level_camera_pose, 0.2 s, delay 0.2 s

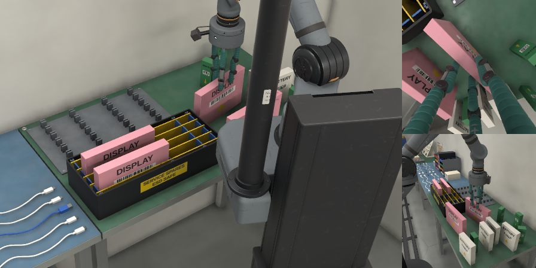R 125 1057 1522, 1 100 0, -76 0 65, 39. Base. Camera 1187, 4 64 77, 100 -6 0
R531764630501600500424500565039 B500500500

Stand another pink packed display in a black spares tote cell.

R531758630501600500424500564028
